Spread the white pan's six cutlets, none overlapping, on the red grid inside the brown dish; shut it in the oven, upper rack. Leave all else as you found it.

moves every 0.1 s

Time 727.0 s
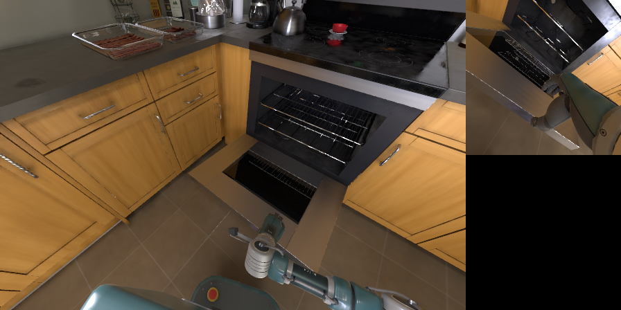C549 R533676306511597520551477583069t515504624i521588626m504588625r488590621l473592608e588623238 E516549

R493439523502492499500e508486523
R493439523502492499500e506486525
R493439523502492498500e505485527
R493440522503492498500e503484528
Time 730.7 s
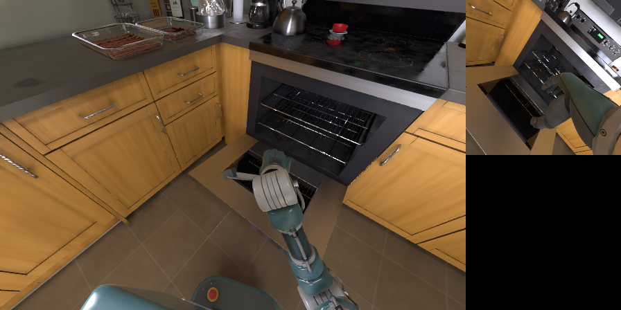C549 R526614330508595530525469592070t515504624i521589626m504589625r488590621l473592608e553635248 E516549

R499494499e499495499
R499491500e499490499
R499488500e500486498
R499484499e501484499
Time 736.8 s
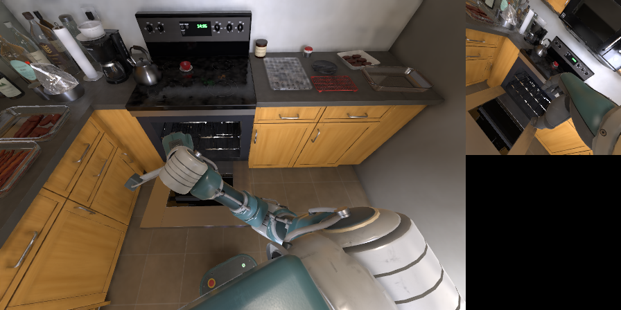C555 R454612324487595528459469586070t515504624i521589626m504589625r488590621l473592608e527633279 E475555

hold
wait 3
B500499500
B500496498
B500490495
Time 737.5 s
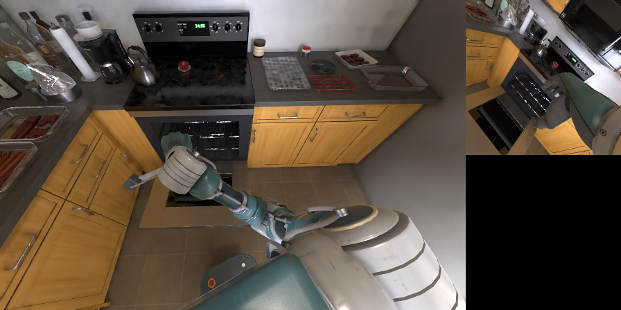C555 R453612324487595528459469586070t515504624i521589626m504589625r488590621l473592608e528633280 E475555

B500482491
B500475488
B501469485
B501464482
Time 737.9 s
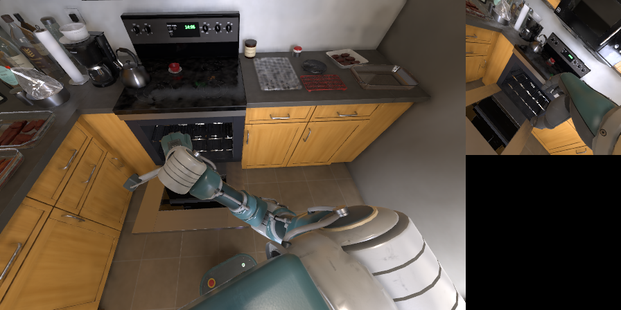C555 R454612324487595528459469586070t515504624i521589626m504589625r488590621l473592608e528633280 E475555

B500459479
B500455477
B500451475
B500447474
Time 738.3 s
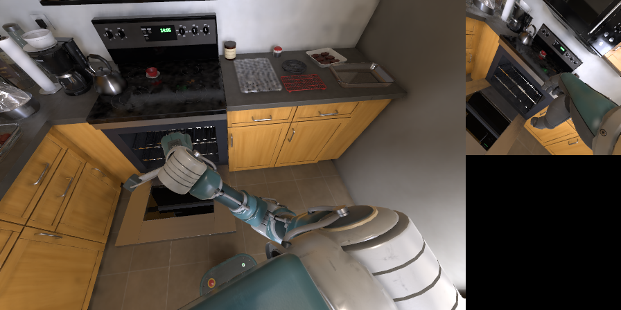C555 R454612324487595528459469586070t515504624i521589626m504589625r488590621l473592608e531633281 E475555

B500443472
B500441471
B500440470
B499439470
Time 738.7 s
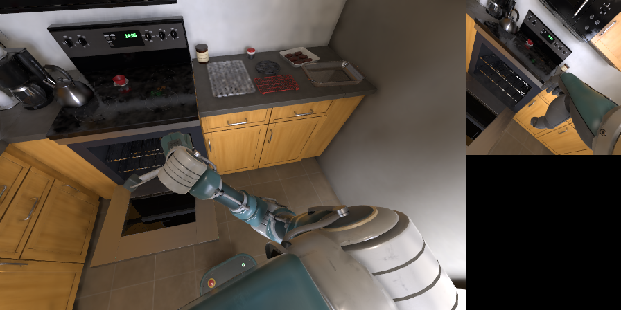C555 R453612324487595528459469586070t515504624i521589626m504589625r488590621l473592608e527633279 E475555

B499439469
B500439469
B500441470
R499500499 B500442472
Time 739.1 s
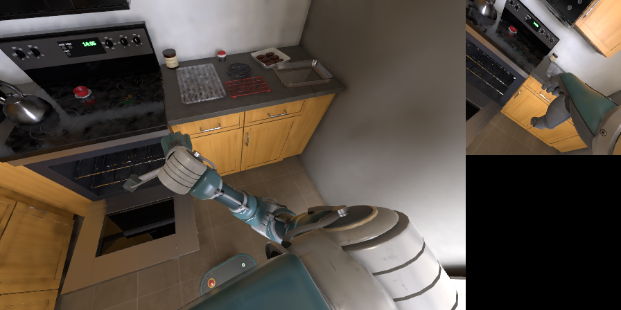C555 R453612324487595528459469586070t515504624i521589626m504589625r488590621l473592608e527633279 E475555

B500445473
B500448474
B500453476
B500457479
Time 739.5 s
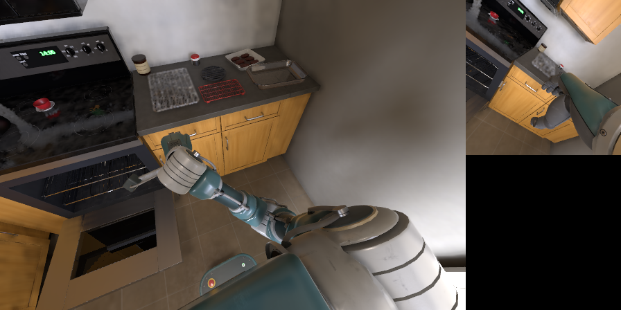C555 R453612324487595528459469586070t515504624i521589626m504589625r488590621l473592608e527633279 E475555

B500462481
B500467484
B500473486
B501479490
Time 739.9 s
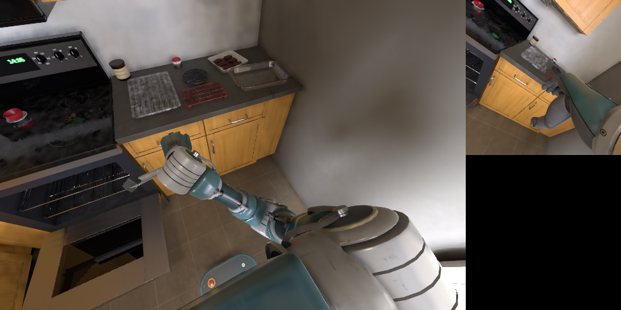C555 R453612324487595528459469586070t515504624i521589626m504589625r488590621l473592608e526633279 E475555

B501486493
B500493496
hold
hold
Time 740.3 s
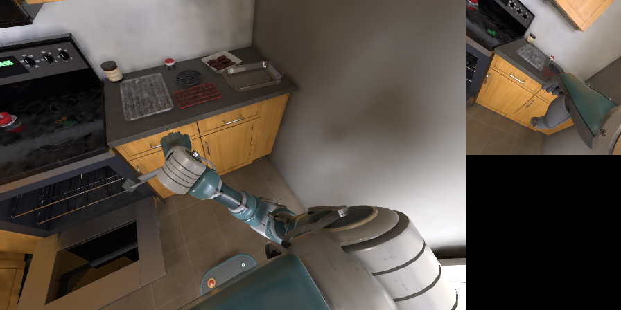C555 R453612324487595528459469586070t515504624i521589626m504589625r488590621l473592608e526633279 E475555

hold
hold
hold
B502500500
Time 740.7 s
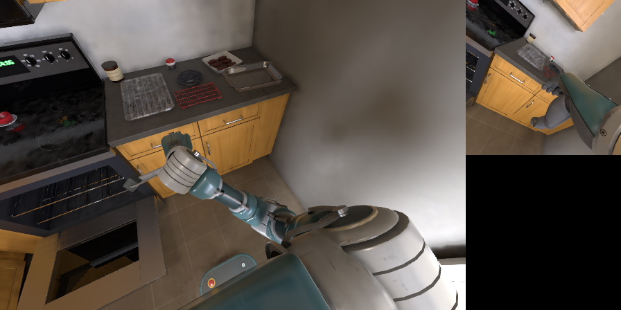C555 R453612324487595528459469586070t515504624i521589626m504589625r488590621l473592608e527633280 E475555

B506499500
B513499500
B521498500
B529497500
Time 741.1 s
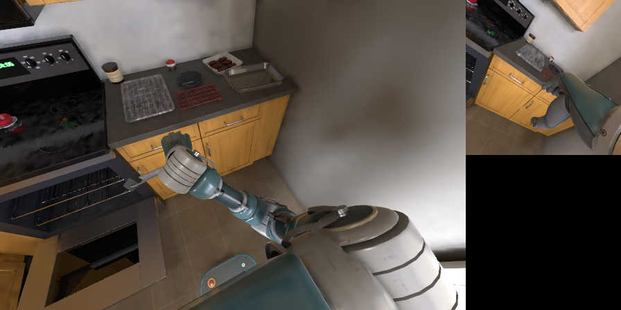C555 R453612325487595528459469586070t515504624i521589626m504589625r488590621l473592608e527633281 E475555

B535496500
B541495500
B546495500
B550495500
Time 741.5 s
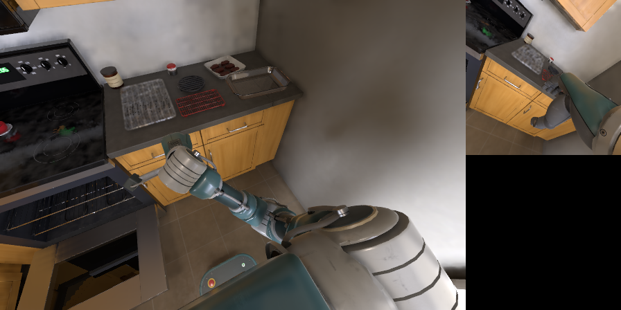C555 R453612324487595528459469586070t515504624i521589626m504589625r488590621l473592608e527633280 E475555

B553495500
B556494500
B558493499
B559493499
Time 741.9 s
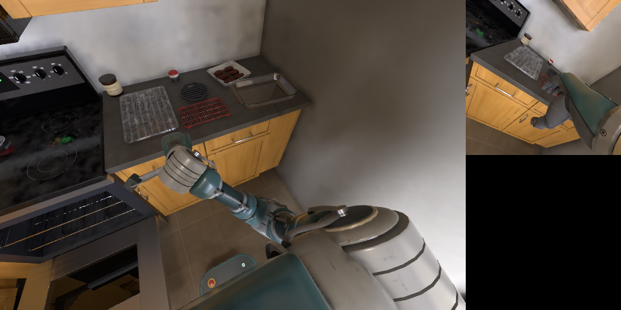C555 R453612324487595528459469586070t515504624i521589626m504589625r488590621l473592608e527633280 E475555

B559494500
B558494500
B556494500
B553495500
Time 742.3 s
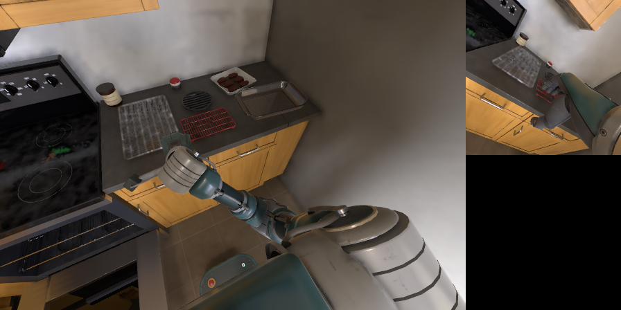C555 R453612324487595528459469586070t515504624i521589626m504589625r488590621l473592608e528633279 E475555

B549495500
B544496500
B539496500
B533497500
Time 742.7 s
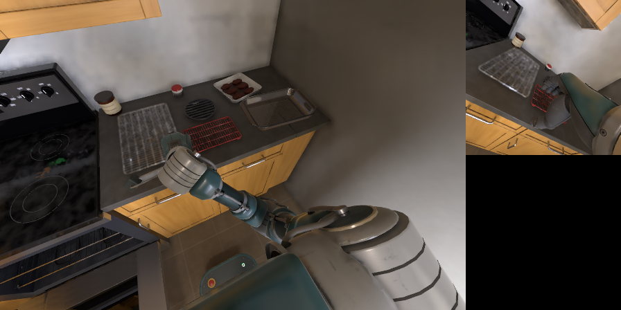C555 R454612324487595528459469586070t515504624i521589626m504589625r488590621l473592608e527633281 E475555

B527497500
B519498500
B512498500
hold
